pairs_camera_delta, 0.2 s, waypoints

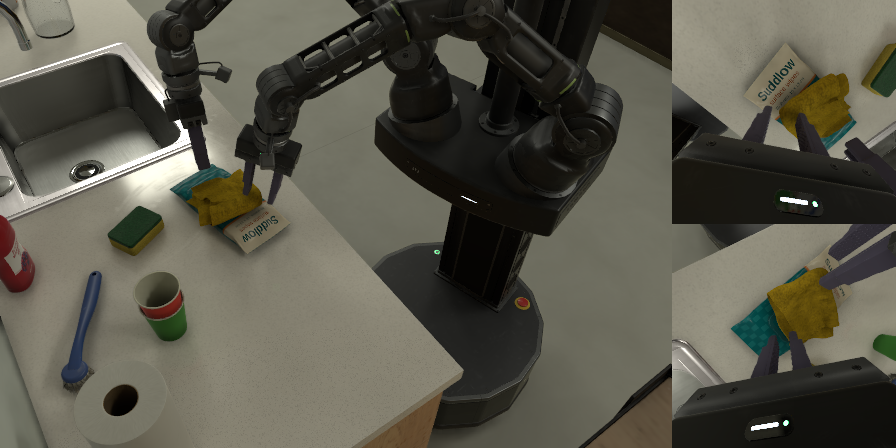R -273 -130 1218, 9 83 56, 35 50 -79, 19. L -151 -64 1186, -23 60 77, -94 -35 0, 41. Camera 917, 0 -67 -74

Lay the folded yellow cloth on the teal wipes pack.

R: position x=+0 y=+0 z=+0 | L: position x=-3 y=+11 z=+12 rotation rx=+0.0 ry=-0.1 rz=+0.1
